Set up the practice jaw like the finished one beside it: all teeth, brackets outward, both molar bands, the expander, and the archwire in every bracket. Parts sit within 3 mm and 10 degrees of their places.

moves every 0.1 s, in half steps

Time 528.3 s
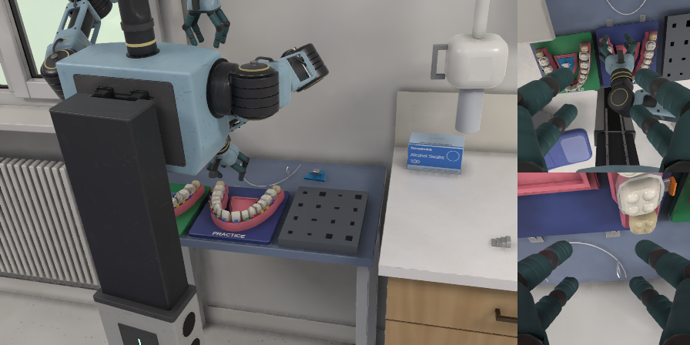C530 R463706604515588546407496537051t518467631i519534631m481532631r481468631e518616564 L454610615500600500593500462050t519533631i519467631m481467631r481533631e381576610

R666500558493610519500
R671502558497614520500
R669504555501614520500
R668510553506614519500
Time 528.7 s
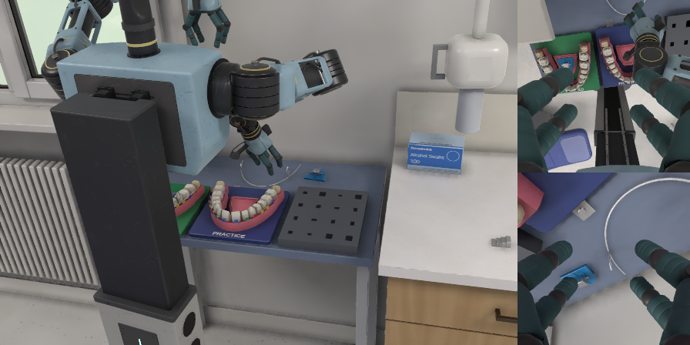C530 R491706614528592528448490585051t518467631i519534631m481533631r481467631e528618558 L455610615500600500593500462050t519533631i519467631m481467631r481533631e381576610

R664522551508614518500
R657532549511610517500
R638540543512598513500
R614542537513580511500
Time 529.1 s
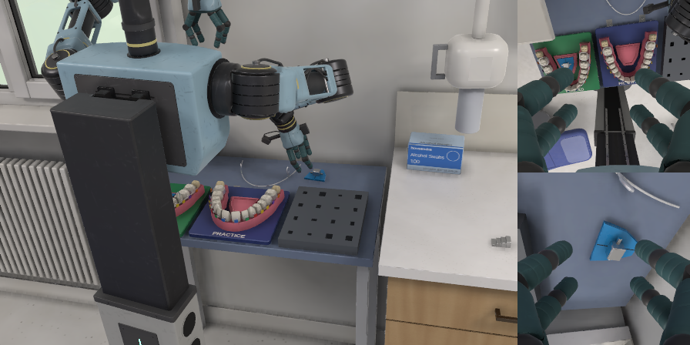C530 R517711622532594513509484598051t518467631i519534631m481533631r481467631e530623555 L455610615500600500593500462050t519533631i519467631m481467631r481533631e381576610

R578534525511556506500
R548522514507534503500
R521512506504516500500
hold
